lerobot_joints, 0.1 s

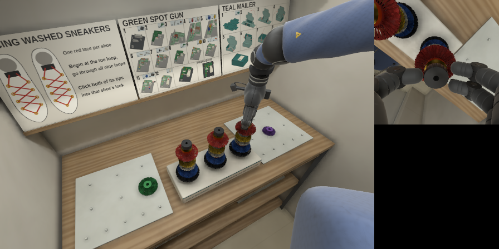R joints 160 6 -143 112 -28 50 -153, 642 -1 1046, 3 0 -100, 96 -27 3, 39, tips 0 -32 158, 15 30 160, -15 30 160. Torso joints 447. Base. Camera 65 141 1542, 72 13 -68, 15 -99 -2
{"j1.pos": 160.3, "j2.pos": 5.7, "j3.pos": -143.1, "j4.pos": 112.0, "j5.pos": -27.8, "j6.pos": 50.3, "j7.pos": -152.9, "grip.pos": 26, "thumb_x.pos": 0.0, "thumb_y.pos": -31.7, "thumb_z.pos": 158.2, "index_x.pos": 15.2, "index_y.pos": 29.9, "index_z.pos": 159.9, "middle_x.pos": -15.2, "middle_y.pos": 29.6, "middle_z.pos": 159.8, "t1.pos": 447.2, "forward.pos": 0.0, "left.pos": 0.0, "turn_left.pos": 0.0}

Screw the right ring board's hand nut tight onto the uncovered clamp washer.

{"j1.pos": 160.2, "j2.pos": 5.8, "j3.pos": -143.1, "j4.pos": 112.1, "j5.pos": -27.9, "j6.pos": 50.2, "j7.pos": -152.6, "grip.pos": 25, "thumb_x.pos": 0.0, "thumb_y.pos": -30.6, "thumb_z.pos": 158.2, "index_x.pos": 15.2, "index_y.pos": 29.3, "index_z.pos": 159.7, "middle_x.pos": -15.2, "middle_y.pos": 29.0, "middle_z.pos": 159.6, "t1.pos": 447.2, "forward.pos": 0.0, "left.pos": 0.0, "turn_left.pos": 0.0}
